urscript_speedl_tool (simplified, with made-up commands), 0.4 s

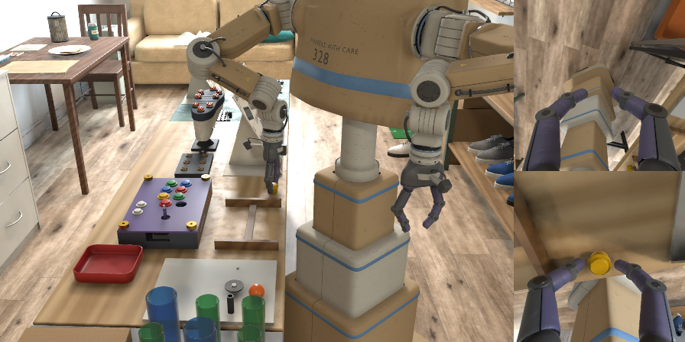R 34 722 1434, 0 100 0, 29 0 96, 41, tips 0 -29 146, 0 29 147. L 324 587 973, 0 100 0, -95 0 -30, 32, tips 0 24 146, 0 -24 147. Base. Camera 749, -1 43 90, 100 2 0

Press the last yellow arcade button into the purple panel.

right: speedl(in_tool([0.000, 0.000, 0.000, 0.00, 0.00, 0.00]), a=5)
right: rq_move(222)
right: set_thumb([0.000, 0.014, 0.000])
right: set_index([0.000, -0.015, 0.000])
left: speedl(in_tool([0.000, 0.000, 0.000, 0.00, 0.00, 0.00]), a=5)
left: rq_move(190)
left: set_thumb([0.000, 0.000, 0.000])
left: set_index([0.000, 0.000, 0.000])
set_base([0.000, 0.000, 0.000])
